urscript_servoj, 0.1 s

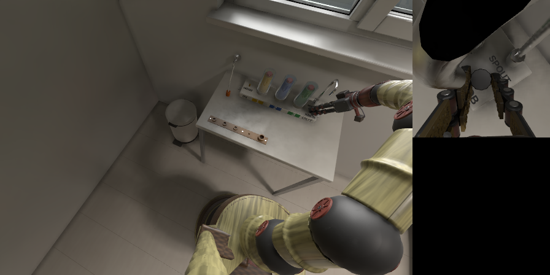R joints 25 16 43 70 35 50 -100, 678 -165 789, 28 36 -89, 79 -61 1, 28. Torso joints 34. Base. Camera 36 208 1504, 41 13 -90, 31 -95 0
servoj([0.4358, 0.2710, 0.7511, 1.2155, 0.6144, 0.8810, -1.7434])
rq_move(201)
set_torso([0.034])
set_base([0.000, 0.000, 0.0000])

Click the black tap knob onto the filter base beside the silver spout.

servoj([0.4351, 0.2763, 0.7534, 1.2132, 0.6169, 0.8766, -1.7466])
rq_move(217)
set_base([0.000, 0.000, -0.0002])
